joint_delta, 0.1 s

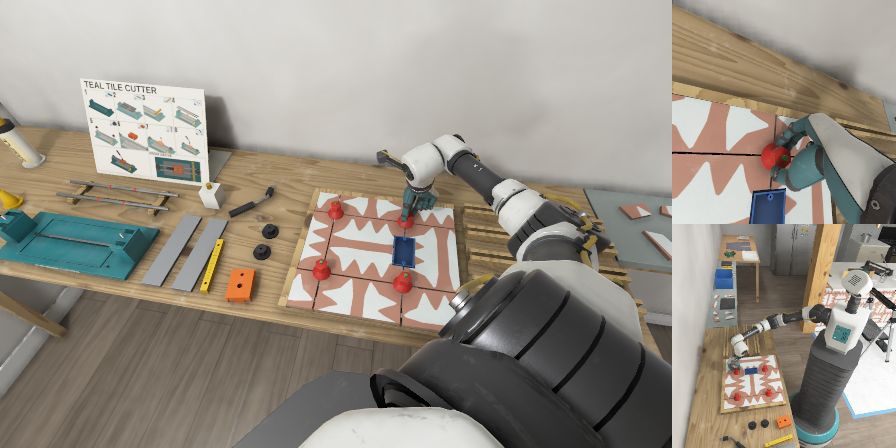R joints 4 61 68 -137 72 -119, 366 -586 52, -7 27 -96, 23 -93 -27, 28, tips 15 25 124, 24 68 126, 6 68 126, -10 40 66, -22 39 59. Torso joints 441. Base. Head -40 50. Camera 50 -56 707, 49 -41 -77, -64 -77 0

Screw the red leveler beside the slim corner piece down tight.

R499500501499501505484t500507499i500496499m500497499r500500500l501500499 B500500500
